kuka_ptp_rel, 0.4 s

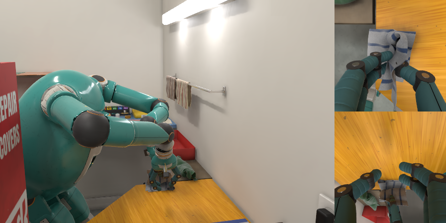R joints 74 81 -63 121 -87 58 44, 419 -190 799, 1 39 -92, -98 -16 -8, 28, tips 0 -23 145, 12 22 146, -12 22 147. L joints 92 26 -78 109 -118 104 23, 392 8 767, 19 22 -96, 21 -96 -18, 0, tips 0 6 146, 12 -4 146, -12 -5 148. Torso joints 411. Base. Camera 450 -1302 1276, -2 98 -18, 100 2 0

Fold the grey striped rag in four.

R: PTP_REL {A1 -0.23, A2 -0.23, A3 -0.18, A4 -0.21, A5 -0.15, A6 -0.12, A7 -0.09}
R: GRIP(28.3)
L: PTP_REL {A1 3.45, A2 -5.40, A3 -5.87, A4 -7.88, A5 3.36, A6 -0.06, A7 -0.51}
L: GRIP(0.6)
SET_torso({t1 1.4})
